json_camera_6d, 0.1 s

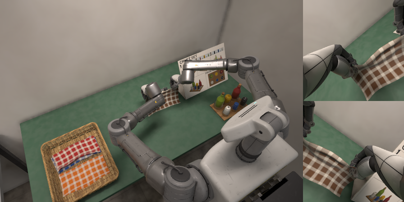R 161 -91 1427, 0 61 79, -42 -72 55, 0, tips 18 46 132, 25 62 135, 6 62 135, -11 57 131. L -21 -25 1376, 1 61 79, 42 72 -55, 0, tips 18 -46 132, 25 -60 135, 6 -59 134, -11 -55 132. Base. Camera 1165, -1 -63 -78
{"right": {"position": [0.161, -0.091, 1.427], "rotation": [-0.906, 0.338, -0.256, -0.424, -0.716, 0.554], "gripper": 0.000, "thumb": [0.018, 0.046, 0.132], "index": [0.025, 0.062, 0.135], "middle": [0.006, 0.062, 0.135], "ring": [-0.011, 0.057, 0.131]}, "left": {"position": [-0.021, -0.025, 1.376], "rotation": [0.907, -0.337, 0.253, 0.422, 0.718, -0.554], "gripper": 0.000, "thumb": [0.018, -0.046, 0.132], "index": [0.025, -0.060, 0.135], "middle": [0.006, -0.059, 0.134], "ring": [-0.011, -0.055, 0.132]}, "base": [0.000, 0.000, 0.000]}

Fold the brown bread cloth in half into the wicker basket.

{"right": {"position": [0.160, -0.112, 1.397], "rotation": [-0.904, 0.341, -0.258, -0.428, -0.714, 0.554], "gripper": 0.000, "thumb": [0.018, 0.057, 0.128], "index": [0.023, 0.053, 0.132], "middle": [0.006, 0.058, 0.133], "ring": [-0.011, 0.057, 0.131]}, "left": {"position": [-0.022, -0.045, 1.346], "rotation": [0.905, -0.339, 0.257, 0.426, 0.716, -0.554], "gripper": 0.000, "thumb": [0.019, -0.057, 0.128], "index": [0.023, -0.050, 0.132], "middle": [0.006, -0.056, 0.134], "ring": [-0.011, -0.056, 0.132]}, "base": [0.000, 0.000, 0.000]}
